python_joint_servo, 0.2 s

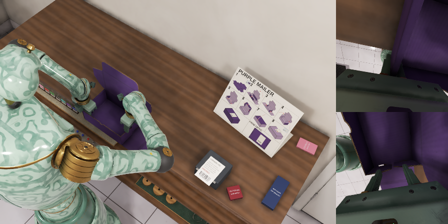R joints 54 31 -75 99 89 -96 2, 412 -100 81, 1 16 -99, 100 2 1, 58. L joints 67 32 -107 101 82 -78 102, 359 132 16, 0 0 -100, -1 -100 0, 9. Torso joints 425. Base. Camera -211 -731 1493, 46 32 -83, 59 -80 2
right.servo_j([0.936, 0.547, -1.303, 1.734, 1.547, -1.676, 0.028])
right.gripper.move(0.058)
left.servo_j([1.176, 0.551, -1.872, 1.771, 1.424, -1.369, 1.774])
left.gripper.move(0.009)
torso.move(0.425)
base.move(0.000, 0.000, 0.000)

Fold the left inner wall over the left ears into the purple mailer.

right.servo_j([0.931, 0.542, -1.305, 1.719, 1.542, -1.671, 0.019])
right.gripper.move(0.059)
left.servo_j([1.161, 0.542, -1.873, 1.743, 1.416, -1.352, 1.756])
left.gripper.move(0.008)
